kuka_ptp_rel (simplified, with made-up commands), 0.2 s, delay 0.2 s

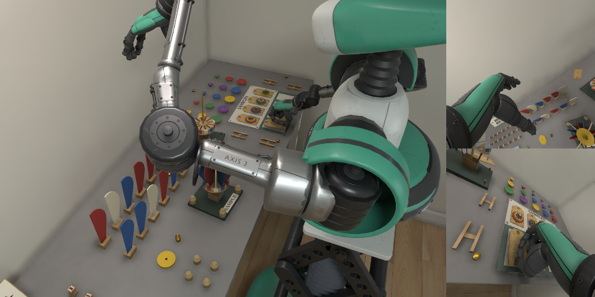R joints -48 52 19 97 41 -19 23, 297 -529 22, 9 -1 -100, 96 -26 9, 0, tips 18 37 106, 20 52 108, 7 44 68, -10 42 60, -22 40 54. L joints 98 14 -61 87 59 -107 61, 500 -15 541, 0 0 -100, -100 0 0, 96, tips 15 12 123, 21 -106 124, 4 -106 125, -13 -107 122, -28 -104 102. Torso joints 374. Base. Camera 43 660 975, 29 -68 -68, -92 -39 0

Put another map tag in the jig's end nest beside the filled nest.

R: PTP_REL {A1 -0.03, A2 -0.05, A3 0.05, A4 0.07, A5 -0.08, A6 -0.04, A7 0.03}
R: GRIP(0.1)
L: PTP_REL {A1 -0.01, A2 0.06, A3 0.03, A4 0.07, A5 0.01, A6 -0.01, A7 0.01}
